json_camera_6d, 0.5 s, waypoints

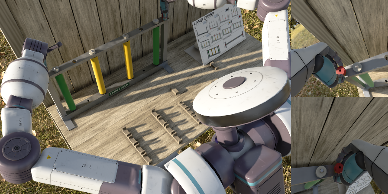R 108 -458 1502, 4 60 80, -1 -80 60, 40, tips 21 28 153, 34 88 155, 9 88 155. L -483 -116 1264, 3 61 79, 73 53 -43, 24, tips 21 -35 153, 34 -81 154, 9 -78 154. Base. Camera 1326, -4 -60 -80
{"right": {"position": [0.108, -0.458, 1.502], "rotation": [-0.999, 0.030, 0.024, -0.009, -0.799, 0.601], "gripper": 0.040, "thumb": [0.021, 0.028, 0.153], "index": [0.034, 0.088, 0.155], "middle": [0.009, 0.088, 0.155]}, "left": {"position": [-0.483, -0.116, 1.264], "rotation": [0.686, -0.589, 0.428, 0.727, 0.533, -0.432], "gripper": 0.024, "thumb": [0.021, -0.035, 0.153], "index": [0.034, -0.081, 0.154], "middle": [0.009, -0.078, 0.154]}, "base": [0.000, 0.000, 0.000]}

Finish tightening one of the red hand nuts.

{"right": {"position": [0.107, -0.460, 1.506], "rotation": [-0.999, 0.028, 0.024, -0.008, -0.798, 0.602], "gripper": 0.027, "thumb": [0.022, 0.030, 0.153], "index": [0.034, 0.076, 0.155], "middle": [0.009, 0.079, 0.155]}, "left": {"position": [-0.484, -0.116, 1.266], "rotation": [0.693, -0.586, 0.420, 0.720, 0.536, -0.440], "gripper": 0.009, "thumb": [0.018, -0.070, 0.139], "index": [0.031, -0.064, 0.148], "middle": [0.009, -0.066, 0.150]}, "base": [0.000, 0.000, 0.000]}
